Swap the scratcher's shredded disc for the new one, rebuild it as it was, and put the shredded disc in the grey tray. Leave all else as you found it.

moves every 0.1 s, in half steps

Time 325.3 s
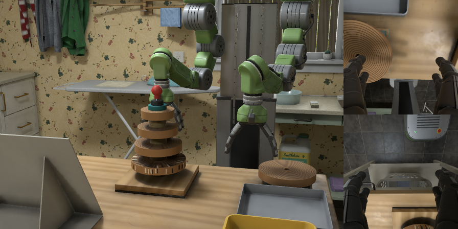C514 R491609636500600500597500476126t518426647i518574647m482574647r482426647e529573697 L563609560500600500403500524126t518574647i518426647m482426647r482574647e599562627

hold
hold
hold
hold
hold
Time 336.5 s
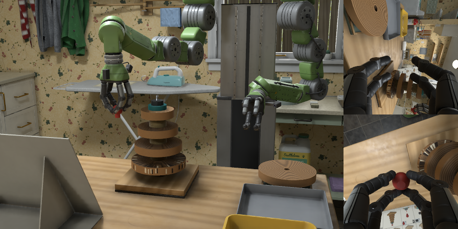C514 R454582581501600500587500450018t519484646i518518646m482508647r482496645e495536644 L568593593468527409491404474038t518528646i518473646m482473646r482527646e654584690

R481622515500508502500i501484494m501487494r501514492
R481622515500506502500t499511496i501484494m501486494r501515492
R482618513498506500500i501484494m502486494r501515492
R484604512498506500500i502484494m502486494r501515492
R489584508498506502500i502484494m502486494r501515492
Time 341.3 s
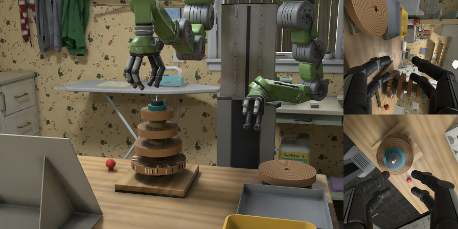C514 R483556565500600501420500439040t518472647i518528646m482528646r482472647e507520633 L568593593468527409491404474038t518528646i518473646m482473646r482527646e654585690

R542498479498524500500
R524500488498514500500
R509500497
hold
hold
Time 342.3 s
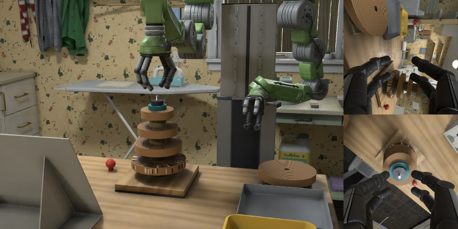C514 R489556561500600500414500449040t518472647i518528646m482528646r482472647e510521630 L568593593468527409491404474038t518528646i518473646m482473646r482527646e654584690

R503530505e502522500
R503540505e501526506
R503542505e502536502 Le496502499
R504536503e500534502
R504526503
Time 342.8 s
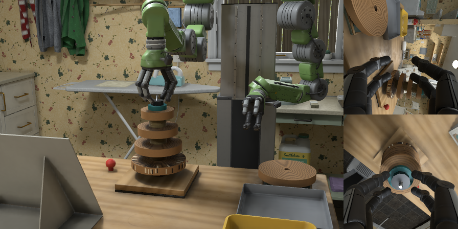C514 R489567561500600500414500449040t518472647i518528646m482528646r482472647e510528631 L568593593468527409491404474038t518528646i518473646m482473646r482527646e654585690

R502514502
hold
hold
R501498504
hold
Rt500503500i500498500m500498501r500503500
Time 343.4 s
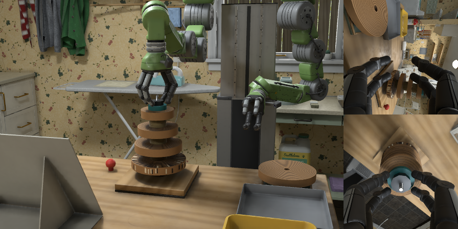C514 R490568561500600500414500449040t518472647i518528646m482528646r482472647e511530631 L568593593468527409491404474038t518528646i518473646m482473646r482527646e654585690

Rt500505500i500495500m500496501r500505500
Rt500505500m500496500r500505500
Rt500505500i500495500m500495500r500505500
Rt500505500i500495500m500494500r500505500
Rt500505500i500495500r500505500
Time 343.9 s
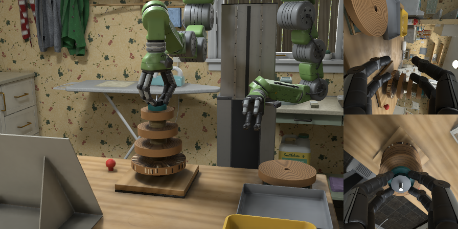C514 R490568561500600500414500449024t518480647i518521646m482522647r482479647e511530631 L568593593468527409491404474038t518528646i518473646m482473646r482527646e654585690

Rt500505500i500495500m500495500r500505500
Rt500501500i500495500m500498500r500502500
Rt500505498i500493497m500492497r500507497
Rt500511496i500485494m500483494r500515494
R500498502500492500500t500516493i500479490m500477490r500522490
R500498502500450500500t500514494i500481492m500479491r500521491
R502496502498406500500i500481492
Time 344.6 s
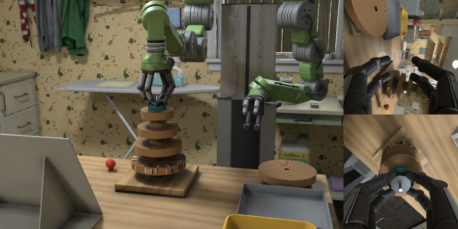C514 R489568561500600500423500436015t519485646i518516645m482517646r482482646e511529631 L568593593468527409491404474038t518528646i518473646m482473646r482527646e654585690

R502496502498388500500
R502496502500384500500r500520492
R502496502500382500500
R502496502500382500500
R502496502500382500500e500490502
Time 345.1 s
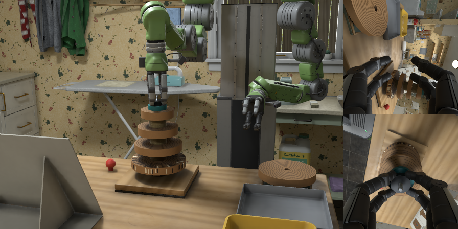C514 R490568561500600500522500402015t519485646i518516645m482517646r482482646e511524633 L568593593468527409491404474038t518528646i518473646m482473646r482527646e654585690

R502496502498382500500e498502498 Le498496500
R500496502498384500500e498504498
R500496502500382500500e499500496
R502496500500382502500
R502496500500382500500e500494500
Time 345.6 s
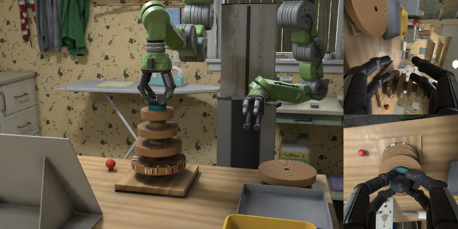C514 R489568561500600500598500478015t519485646i518516645m482517646r482482646e511524633 L568593593468527409491404474038t518528646i518473646m482473646r482527646e654584690

R502496500500384500500e498500500
R502496500500384500500e498500500
R502496500498382500500e500500500
R502496500498382500500e498500500
R502496500500382500500e500500498
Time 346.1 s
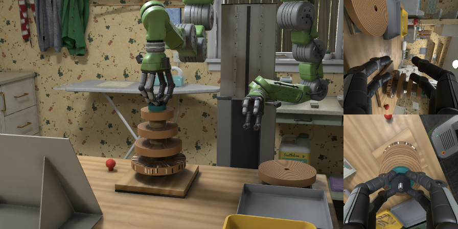C514 R489568561500600500563500578015t520485646i518516645m482517646r482483646e511524633 L568593593468527409491404474038t518528646i518473646m482473646r482527646e654585690

R502496500500382500500e500500498
R502496500500382500500e500496500
R504496503500384500500e500496502
R504496503498384500500e500500500
R504496501498382500500e500502500
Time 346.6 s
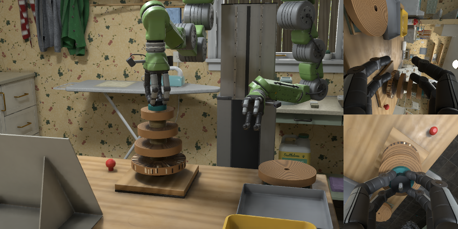C514 R489568561500600500457500590015t519485646i518516645m482517646r482483646e511524633 L568593593468527409491404474038t518528646i518473646m482473646r482527646e654585690

R504496503500382500500e500500498
R504496503500390500500
R502496502500432500500e500494500
Le498496500
R502496502500496500500
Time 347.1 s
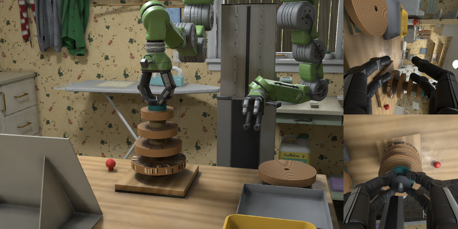C514 R489568561500600500407500537015t519485646i518516645m482517646r482483646e511523633 L568593593468527409491404474038t518528646i518473646m482473646r482527646e654585690

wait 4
R504494503
hold
hold
Rt499510496i500485494m500483493r500517493
R504494503t499501499i500495498m500494498r500507498
Rt499491500i500507500m500506500r500494500
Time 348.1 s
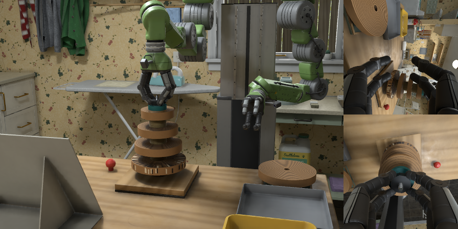C514 R489568561500600500407500536015t519485646i518516645m482518646r482483646e511523633 L568593593468527409491404474038t518528646i518473646m482473646r482527646e654584690

Rt499488501i500511501m500510501r500490501
Rt499488501i500511501m500510500r500489500
Rt500494501i500508501r500493501
Rt500499500i500503500m500502500r500498500
hold
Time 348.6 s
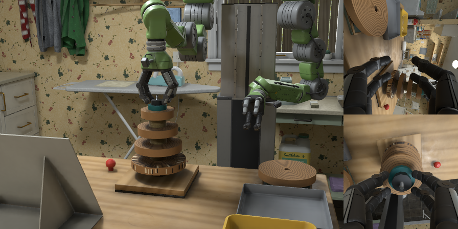C514 R490567561500600500407500536041t518471647i518529646m482528646r482472647e511522633 L568593593468527409491404474038t518528646i518473646m482473646r482527646e654584690

R500500502500528500500i500499500
R502498502500574500500
R501498504500606500500
R501498504500616500500
R500498502500618500500e499514494
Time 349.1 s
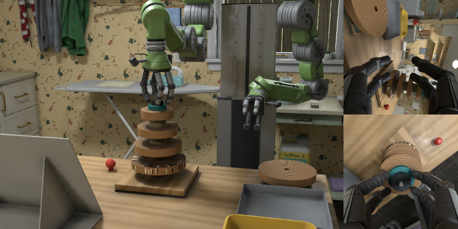C514 R490567561501600500453500588040t518472646i518528646m482528646r482472646e511527632 L568593593468527409491404474038t518528646i518473646m482473646r482527646e654584690

R500500502500618500500e501504496
R502500502500616500500e500500498
R502498502500616500500e500498498
R501498504502618500500e500498498
R501498504502618500500e500498498
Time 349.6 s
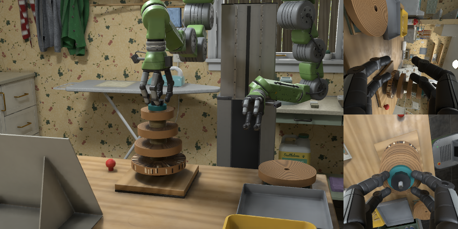C514 R490568561500600500559500581040t518472646i518528646m482528646r482472646e511527632 L568593593468527409491404474038t518528646i518473646m482473646r482527646e654584690

R502498502500618500500e501498496
R502498502500618500500e500500498
R502500502500616500500e500500498
R500500502500616500500e501498496
R500498502500618500500e499498496
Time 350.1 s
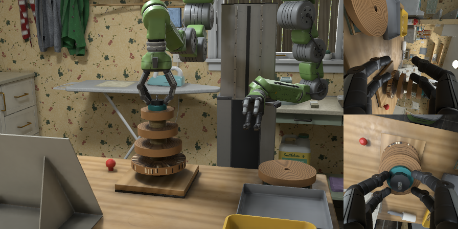C514 R490568561500600500598500483040t518472646i518528646m482528646r482472646e511527632 L568593593468527409491404474038t518528646i518473646m482473646r482527646e654584690

R502498502500618500500e498500498
R502498502500616500500e500500500
R502498502500618500500e500500500
R502498502500618500500e498500500
R500498502500618500500e498500500
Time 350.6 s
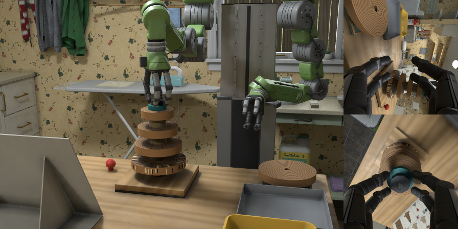C514 R490568561500600500527500404040t518472646i518528646m482528646r482472646e511527632 L568593593468527409491404474038t518528646i518473646m482473646r482527646e654584690

R499498504500616500500e498500500
R501498504498618500500e500500500
R502498502498618500500
R502498502500616500500
R500498502500590500500
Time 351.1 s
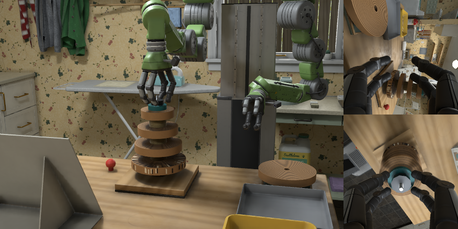C514 R490568561500600500433500426040t518472646i518528646m482528646r482472646e511529631 L568593593468527409491404474038t518528646i518473646m482473646r482527646e654584690

R500498502500544500500
hold
hold
hold
hold
R501500504
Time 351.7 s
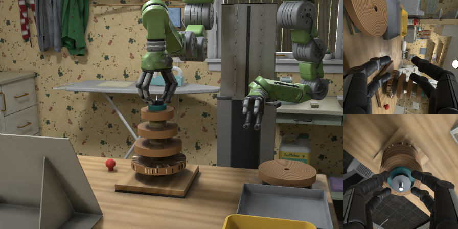C514 R490568561500600500414500449040t518472646i518528646m482528646r482472646e510531631 L568593593468527409491404474038t518528646i518473646m482473646r482527646e654584690

hold
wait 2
Rt500505500i500495500m500496500r500505500
hold
Rt500505500m500496500r500505500
Rt500505500i500495500m500496500r500505500
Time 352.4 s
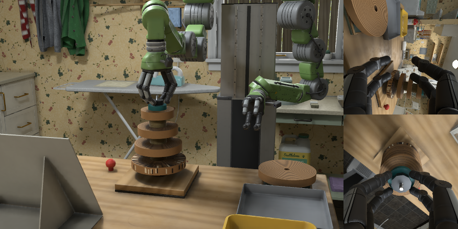C514 R490568561500600500414500449030t518477646i518523646m482524646r482476646e510531631 L568593593468527409491404474038t518528646i518473646m482473646r482527646e654584690

Rt500505500m500496500r500505500
Rt500505500i500496500m500496500r500505500
Rt500505500i500495500m500496500r500505500
Rt500502500i500499500m500501500r500505500
Rt500503498i500495498m500495498r500505498
R500500502t500508496i500487495m500486495r500513495
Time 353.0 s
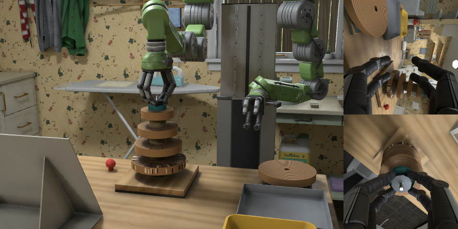C514 R490568561500600500414500449020t519483646i518519646m482521646r482482647e510531631 L568593593468527409491404474038t518528646i518473646m482473646r482527646e654584690

Rt500513494i500479491m500478491r500520491
Rt500513495i500479491m500479492r500520491
R502498502500474500500i500481492m500481493r500520491
R502496502500426500500e501480506 Le498502500
R502496502498392500500
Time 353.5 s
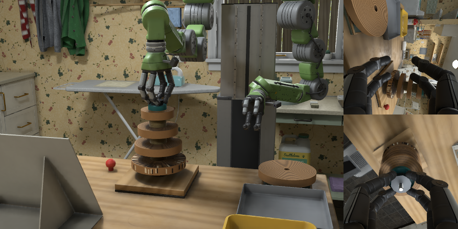C514 R490568561500600500438500422016t519485645i518517645m482518645r482483646e511529632 L568593593468527409491404474038t518528646i518473646m482473646r482527646e654584690

R502496502498384500500
R502496502500382500500r500521491
R502496502500384502500
R502496502498382500500e500490502
R502496502500382500500e498498498
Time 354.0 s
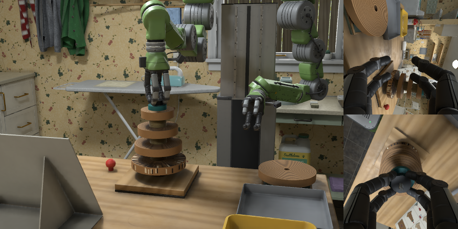C514 R489568561500600500544500410016t519485645i518517645m482518646r482483646e511524633 L568593593468527409491404474038t518528646i518473646m482473646r482527646e654584690

R502496500500384500500e499500496
R502496500500382500500e500498498
R502496500500382500500e500498498
R502496500500382500500e500498498
R504496501498384500500e500500500
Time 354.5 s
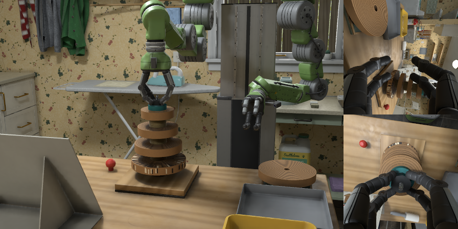C514 R489568561500600500600500500016t519485645i518517645m482518645r482483646e511524633 L568593593468527409491404474038t518528646i518473646m482473646r482527646e654584690

R504496501498384500500e500498500
R504496501500382500500e500498498
R504496503500382500500e500498498
R504496503500382500500e500500498
R504496503500382500500e500500498
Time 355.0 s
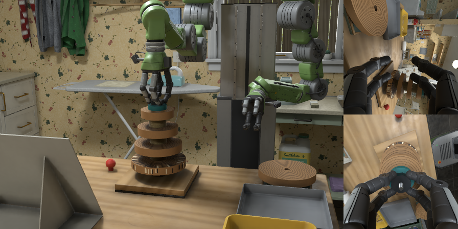C514 R489568561500600500553500585016t519486645i518517645m482518646r482483646e511524633 L568593593468527409491404474038t518528646i518473646m482473646r482527646e654584690

R504496503498382500500e500500498
R504496503498384500500e500500498
R504496503500384500500e500500498
R504496503500382500500e500500498
R504496503500382500500e500500498
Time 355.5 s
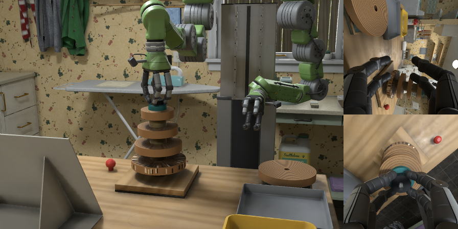C514 R489568561500600500438500579015t519486645i518517645m482518646r482483646e511524633 L568593593468527409491404474038t518528646i518473646m482473646r482527646e654584690

R503496505500382500500
R503496505500408500500e500494502
R503496505498456500500 Le498498500
hold
hold
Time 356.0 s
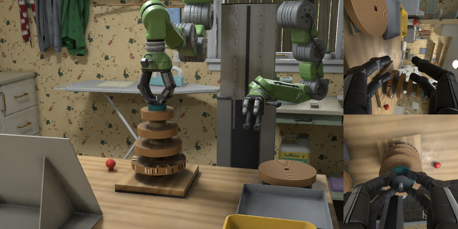C514 R489568561501600500407501536016t519486645i518517645m482518646r482483646e511523634 L568593593468527409491404474038t518528646i518473646m482473646r482527646e654584690

hold
Rt499506498i500490497m500490497r500511496
Rt500501500i500499500m500499500r500501500
R501498504t500499500i500501500m500501500r500499500
Rt500499500i500501500m500501500r500499500
Rt500498499i500501499m500501499r500498499
Rt500498499i500502499m500502499r500498499
R502498502t499490500i500509500m500509500r500491500
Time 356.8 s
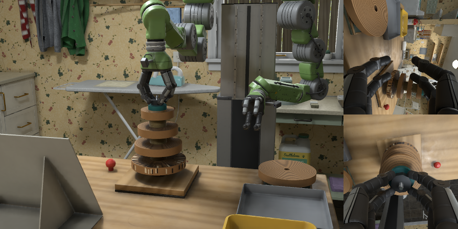C514 R490568561500600500407501537021t519483646i518520646m482521646r482481646e511523633 L568593593468527409491404474038t518528646i518473646m482473646r482527646e654584690

Rt499488501i500510501m500510501r500492501
Rt499491501i500506501m500506501
Rt500497500i500501500m500501500
R500498502500526500500i500499500
R500498502500574500500t500501500
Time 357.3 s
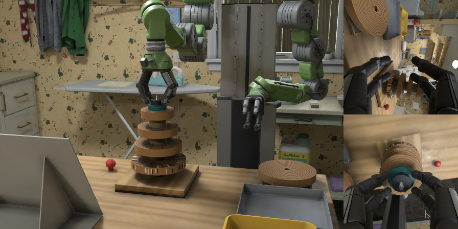C514 R490568561501600500410501544040t518472646i518528646m482529646r482473647e511524633 L568593593468527409491404474038t518528646i518473646m482473646r482527646e654584690

R500498502500606500500m500499500
R501500504500616500500
R501500504500618500500e499510494
R502498502502618500500e499496496
R502498502500616500500e499496496
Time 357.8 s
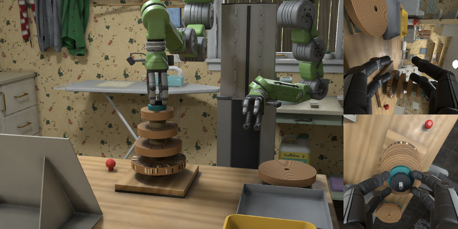C514 R490567561500600500496500600039t518472646i518528646m482528646r482473647e511527632 L568593593468527409491404474038t518528646i518473646m482473646r482527646e654584690

R502498502500616500500e500498498
R502498502500618500500e498498498
R502498502500618500500e501500496
R501500504500618500500e501502496
R499498504500616500500e499500496
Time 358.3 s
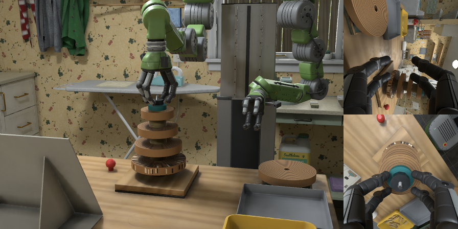C514 R490567561500600500582500557039t518472646i518528646m482528646r482473647e511528632 L568593593468527409491404474038t518528646i518473646m482473646r482527646e654584690

R500498502500618500500e499498496
R502498502500618500500e499498496
R502498502500616500500e498498498
R502498502500616500500e498498498
R500498502500618500500e498498498
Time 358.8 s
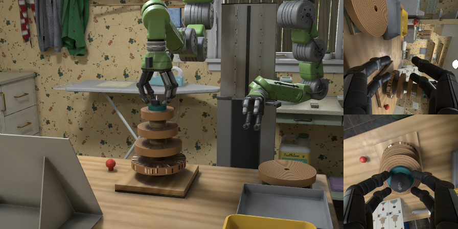C514 R490567561500600500581500441039t518472646i518528646m482528646r482473647e511527632 L568593593468527409491404474038t518528646i518473646m482473646r482527646e654584690

R500498502500618500500e498500498
R501498504498616500500e498500500
R501498504498618500500e500500500
R502498502500618500500e499500496
R502500502500618500500e499500496
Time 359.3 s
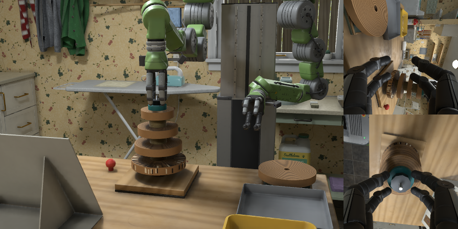C514 R490567561500600500482500402039t518472646i518528646m482528646r482473647e511527632 L568593593468527409491404474038t518528646i518473646m482473646r482527646e654584690

R500498502500616500500e498500498
R500498502500616500500
R502498502500590500500
R502498502498544500500
hold
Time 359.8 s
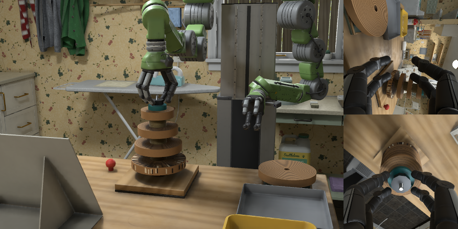C514 R490567561500600500414500449039t518472646i518528646m482528646r482473647e510530631 L568593593468527409491404474038t518528646i518473646m482473646r482527646e654584690

R499498504500500500500
hold
hold
Rt500504500i500495500m500496500r500505500
hold
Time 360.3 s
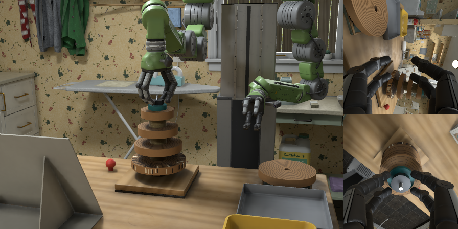C514 R490567561500600500414500449035t518474646i518525646m482526646r482475647e510530631 L568593593468527409491404474038t518528646i518473646m482473646r482527646e654584690

Rt500504500i500495500m500496500r500505500
Rt500504500i500495500m500496500r500505500
Rt500504500i500495500m500496500r500505500
Rt500504500i500495500m500496500r500505500
Rt500504500i500495500m500496500r500505500
Rt500504500i500498500m500496500r500500499
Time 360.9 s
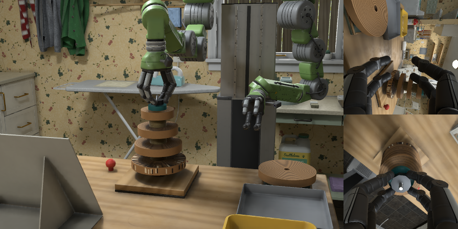C514 R490567561500600500414500449021t518482646i518518647m482520646r482481647e510530631 L568593593468527409491404474038t518528646i518473646m482473646r482527646e654584690

Rt500504501i500501500m500501501
Rt500502499i500495498m500496499r500507498
Rt500506497i500486495m500488496r500515496
Rt500509496i500482494m500484494r500518494
R502498502500474500500i500484494e502488502 Le498502500
R502498502500426500500
R502498502500394500500t500509497i500485494m500486495r500517494
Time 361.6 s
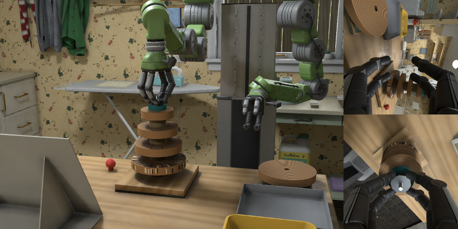C514 R489568561500600500430500429016t519484646i518516646m482518646r482483646e511528632 L568593593468527409491404474038t518528646i518473646m482473646r482527646e654584690

R502498502498384500500t500510496i500483493m500484494r500519493
R502498502498382500500t500511495i500480491m500482492r500521491
R502498502500382500500t500512495i500479491m500481492r500522491
R502498502500382500500e500492502
R502498502500382500500e500502500
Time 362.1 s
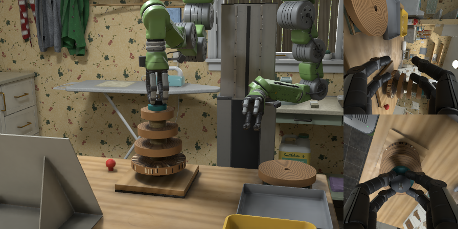C514 R489568561500600500533500406015t519485645i518516646m482517646r482483646e511523633 L568593593468527409491404474038t518528646i518473646m482473646r482527646e654585690

R502498502500382500500e500502500
R502498502500382500500e500500500
R502498502500382500500e498502500
R502498502500382500500e500502498
R502498502500384500500e500500500
